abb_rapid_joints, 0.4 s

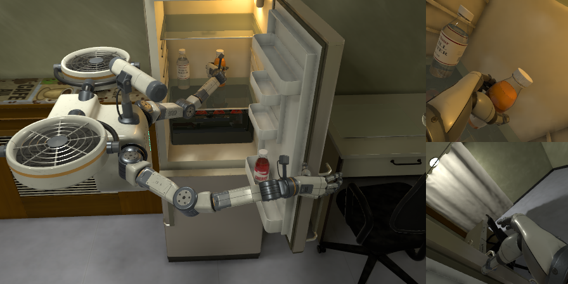R joints 83 45 -54 46 -71 37 -139, 701 -298 1192, 53 83 -17, 84 -53 0, 96, tips 15 -12 123, 21 106 124, 4 106 125, -13 107 122, -28 104 102. L joints 57 40 21 46 121 61 -43, 434 756 1100, 52 81 -26, 84 -54 1, 73, tips 15 -3 125, 21 -91 126, 4 -91 125, -12 -92 122, -27 -93 108. Torso joints 551. Camera 294 -1293 2011, 4 82 -57, 100 -5 0
T_ROB_R: MoveAbsJ [83.2,45.2,-53.8,45.7,-70.5,36.6,-139.4], vmax, fine, tool0;
T_ROB_R: g_MoveTo 96.0;
T_ROB_R: Set_thumb [15.0,-12.1,123.0];
T_ROB_R: Set_index [21.1,105.7,124.2];
T_ROB_R: Set_middle [4.0,106.4,125.3];
T_ROB_R: Set_ring [-12.5,106.7,121.6];
T_ROB_R: Set_little [-28.1,104.4,102.2];
T_ROB_L: MoveAbsJ [57.5,40.4,20.8,46.0,120.7,60.7,-42.8], vmax, fine, tool0;
T_ROB_L: g_MoveTo 73.0;
T_ROB_L: Set_thumb [14.9,-3.2,125.0];
T_ROB_L: Set_index [20.5,-91.1,125.7];
T_ROB_L: Set_middle [3.8,-91.3,125.3];
T_ROB_L: Set_ring [-12.1,-92.2,121.7];
T_ROB_L: Set_little [-27.3,-93.3,107.7];
Set_torso [551.3];

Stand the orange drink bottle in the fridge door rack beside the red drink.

T_ROB_R: MoveAbsJ [83.2,45.2,-53.8,45.7,-70.5,36.6,-139.5], vmax, fine, tool0;
T_ROB_R: Set_thumb [14.9,-12.0,123.1];
T_ROB_R: Set_index [21.1,105.6,124.3];
T_ROB_R: Set_ring [-12.6,106.7,121.6];
T_ROB_L: MoveAbsJ [57.5,40.3,20.8,46.1,120.8,60.8,-42.9], vmax, fine, tool0;
T_ROB_L: g_MoveTo 56.8;
T_ROB_L: Set_thumb [15.3,-15.3,123.8];
T_ROB_L: Set_index [20.7,-82.6,125.3];
T_ROB_L: Set_middle [3.8,-83.0,124.6];
T_ROB_L: Set_ring [-12.6,-83.8,121.8];
T_ROB_L: Set_little [-27.1,-82.9,109.2];
